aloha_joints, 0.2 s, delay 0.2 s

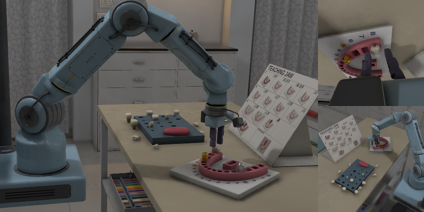R joints 35 38 30 99 -40 57 -135, 567 -134 75, 0 0 -100, 81 58 0, 29. Torso joints 523. Base. Camera 41 -1372 494, 26 94 -23, 96 -26 3
[0.617, 0.668, 0.527, 1.729, -0.690, 0.999, -2.362, 0.40, 0.523, 0.000, 0.000, 0.000]

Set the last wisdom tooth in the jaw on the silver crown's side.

[0.498, 0.615, 0.512, 1.727, -0.654, 1.050, -2.163, 0.40, 0.523, 0.000, 0.000, 0.000]
